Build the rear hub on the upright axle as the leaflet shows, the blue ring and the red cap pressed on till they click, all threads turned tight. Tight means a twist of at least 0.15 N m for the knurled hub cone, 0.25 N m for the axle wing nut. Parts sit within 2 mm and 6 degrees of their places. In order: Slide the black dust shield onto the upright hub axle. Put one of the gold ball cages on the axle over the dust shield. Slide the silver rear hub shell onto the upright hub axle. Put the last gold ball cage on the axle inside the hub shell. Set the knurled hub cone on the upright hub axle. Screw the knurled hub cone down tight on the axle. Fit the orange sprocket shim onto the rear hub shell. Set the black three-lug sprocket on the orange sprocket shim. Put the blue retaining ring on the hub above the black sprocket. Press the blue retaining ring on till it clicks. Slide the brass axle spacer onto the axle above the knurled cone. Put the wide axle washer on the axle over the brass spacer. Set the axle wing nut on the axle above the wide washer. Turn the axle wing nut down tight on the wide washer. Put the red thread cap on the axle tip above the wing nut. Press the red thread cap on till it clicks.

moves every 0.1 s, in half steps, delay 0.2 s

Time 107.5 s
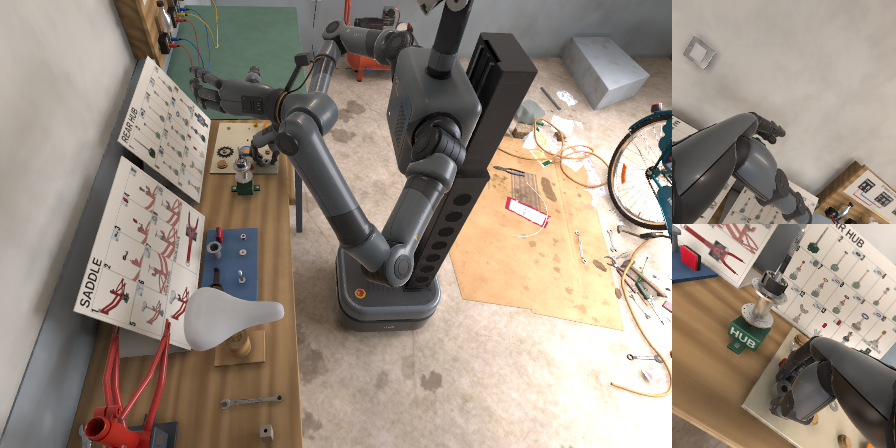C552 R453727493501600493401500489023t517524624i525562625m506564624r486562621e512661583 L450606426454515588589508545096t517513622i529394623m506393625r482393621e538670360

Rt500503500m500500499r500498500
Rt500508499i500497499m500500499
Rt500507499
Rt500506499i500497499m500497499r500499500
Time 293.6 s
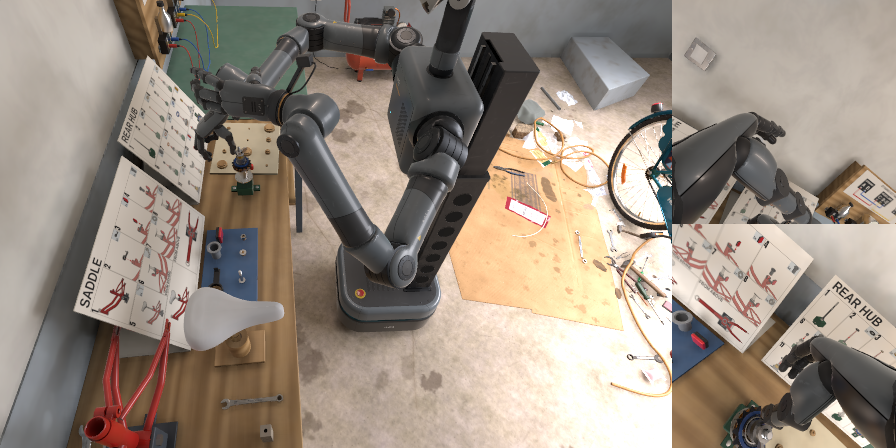C552 R426691463520598498404519478055t522511624i527582625m506582625r487541567e489642548 L451605425454515588589509545096t517513622i529394623m506393625r482393621e539669359

R498500498t485507498
R501498492e499492492 L498500504
R498490496t491505498
R496480502t494504499
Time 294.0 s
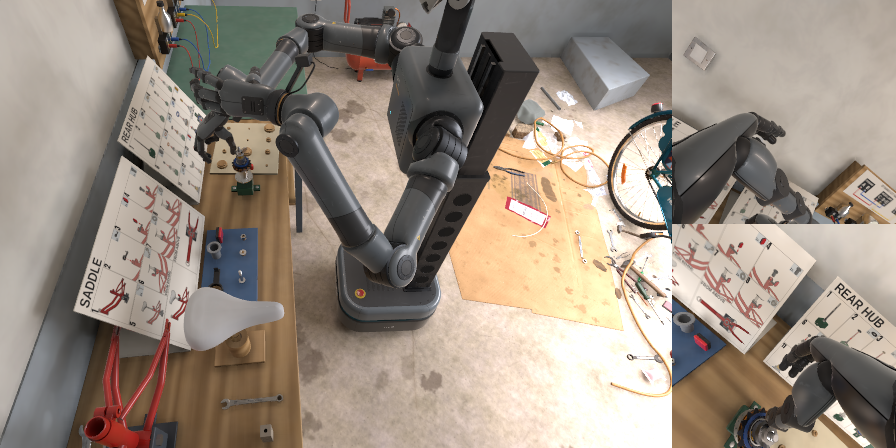C552 R427691461520598498404519478056t513512623i527585625m506585625r487541567e488641547 L450606425455515588589509545096t517513622i529394623m506393625r482393621e538670360

R496468506t496502499
R497466508t497500500 L502500502
R497472518498498500500t502496501
R496482524496498500500t508494501 L502500500
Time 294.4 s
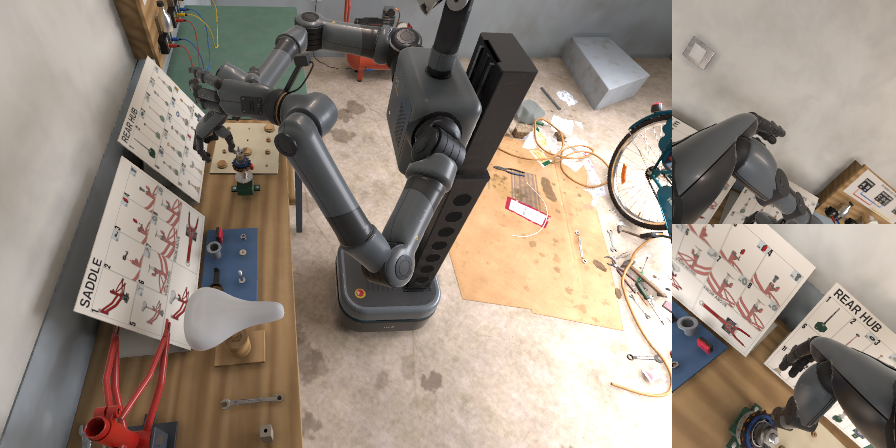C552 R427687460520598498404519478053t507516622i527585625m506585625r487541567e488639546 L450606426455515588589508545096t517513622i529394623m506393625r482393621e538670359

R497492516t509494501
hold
R500500500500500498500
Rt501499500
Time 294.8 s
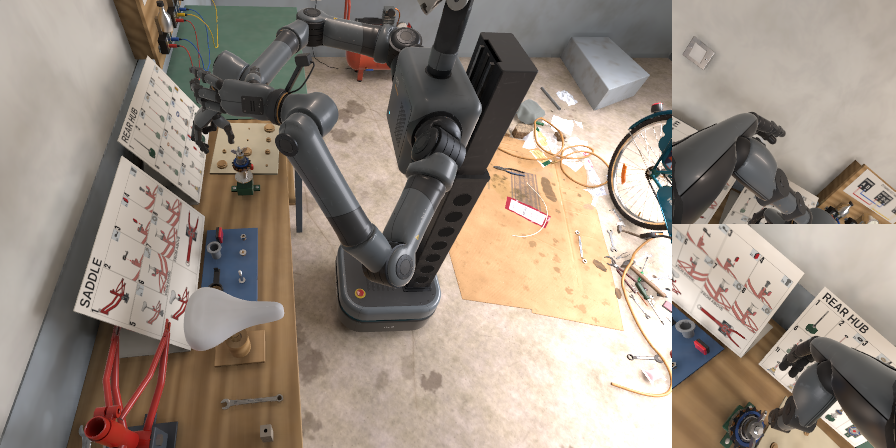C552 R426684464520598496405519477059t515510623i527585625m506585625r487541567e489638549 L450606426455515588589509545096t517513622i529394623m506393625r482393621e539670359

hold
R502500502 L500498502
Rt500497500i500504500m500494498
Rt500490501i501511501m500475487
